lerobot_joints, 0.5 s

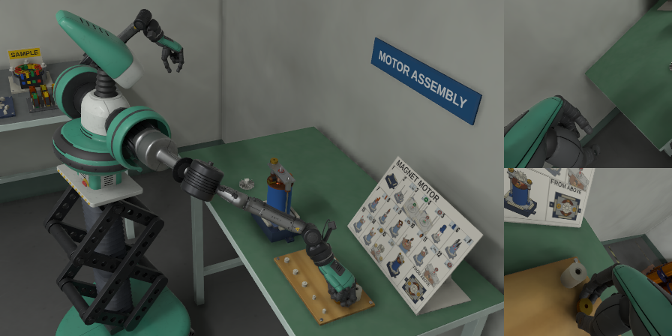R joints 25 96 -55 51 93 -35 42, 285 -855 26, 0 0 -100, 30 -95 0, 17, tips 15 31 124, 24 63 126, 6 64 125, -9 40 60, -21 40 54. L joints 83 58 -35 123 -94 101 -146, 410 183 338, -1 0 -100, -91 42 1, 8, tips 15 -31 124, 15 -63 126, 7 -44 74, -10 -40 66, -22 -39 59. Torso joints 261. Base. Camera -631 -1512 1161, 55 64 -54, 77 -64 3
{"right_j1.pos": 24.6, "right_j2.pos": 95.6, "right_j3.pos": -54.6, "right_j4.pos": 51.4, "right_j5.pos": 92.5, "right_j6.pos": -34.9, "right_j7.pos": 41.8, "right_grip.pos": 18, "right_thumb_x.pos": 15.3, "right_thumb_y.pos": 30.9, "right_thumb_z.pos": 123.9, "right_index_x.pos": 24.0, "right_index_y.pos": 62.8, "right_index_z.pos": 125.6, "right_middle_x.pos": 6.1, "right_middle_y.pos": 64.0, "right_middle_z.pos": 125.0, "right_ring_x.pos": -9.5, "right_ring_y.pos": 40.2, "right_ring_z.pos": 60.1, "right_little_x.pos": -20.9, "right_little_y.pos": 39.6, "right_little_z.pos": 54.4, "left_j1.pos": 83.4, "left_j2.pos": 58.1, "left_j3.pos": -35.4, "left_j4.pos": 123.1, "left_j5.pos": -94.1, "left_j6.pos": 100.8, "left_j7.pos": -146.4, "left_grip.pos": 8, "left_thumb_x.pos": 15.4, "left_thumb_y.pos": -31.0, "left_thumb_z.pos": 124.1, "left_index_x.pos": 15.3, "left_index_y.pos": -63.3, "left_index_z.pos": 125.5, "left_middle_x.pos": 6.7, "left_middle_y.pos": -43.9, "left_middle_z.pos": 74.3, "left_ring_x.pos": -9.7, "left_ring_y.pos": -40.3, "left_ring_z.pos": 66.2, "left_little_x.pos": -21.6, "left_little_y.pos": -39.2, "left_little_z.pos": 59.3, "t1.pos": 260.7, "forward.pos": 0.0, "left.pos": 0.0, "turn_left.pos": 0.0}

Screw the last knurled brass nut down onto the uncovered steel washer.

{"right_j1.pos": 24.6, "right_j2.pos": 100.6, "right_j3.pos": -56.5, "right_j4.pos": 57.3, "right_j5.pos": 95.0, "right_j6.pos": -34.1, "right_j7.pos": 42.0, "right_grip.pos": 3, "right_thumb_x.pos": 17.1, "right_thumb_y.pos": 46.3, "right_thumb_z.pos": 119.1, "right_index_x.pos": 22.6, "right_index_y.pos": 55.0, "right_index_z.pos": 123.1, "right_middle_x.pos": 5.9, "right_middle_y.pos": 57.3, "right_middle_z.pos": 122.4, "right_ring_x.pos": -10.0, "right_ring_y.pos": 41.5, "right_ring_z.pos": 56.4, "right_little_x.pos": -21.0, "right_little_y.pos": 40.6, "right_little_z.pos": 52.0, "left_j1.pos": 83.3, "left_j2.pos": 58.3, "left_j3.pos": -35.3, "left_j4.pos": 123.2, "left_j5.pos": -94.0, "left_j6.pos": 100.8, "left_j7.pos": -146.5, "left_grip.pos": 8, "left_thumb_x.pos": 15.4, "left_thumb_y.pos": -31.3, "left_thumb_z.pos": 124.2, "left_index_x.pos": 14.8, "left_index_y.pos": -62.4, "left_index_z.pos": 125.0, "left_middle_x.pos": 6.7, "left_middle_y.pos": -43.9, "left_middle_z.pos": 74.3, "left_ring_x.pos": -9.6, "left_ring_y.pos": -40.3, "left_ring_z.pos": 66.1, "left_little_x.pos": -21.2, "left_little_y.pos": -38.9, "left_little_z.pos": 58.7, "t1.pos": 260.7, "forward.pos": 0.0, "left.pos": 0.0, "turn_left.pos": 0.0}
